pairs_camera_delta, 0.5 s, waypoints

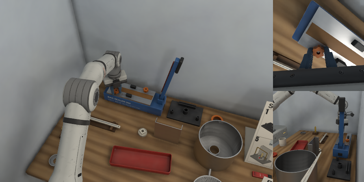R -104 2 1261, 2 65 76, 95 -25 19, 26. Camera 1062, -1 -64 -77

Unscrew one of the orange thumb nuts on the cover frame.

position x=-2 y=-4 z=+3 rotation rx=-0.4 ry=-38.9 rz=-46.4 grip=-26
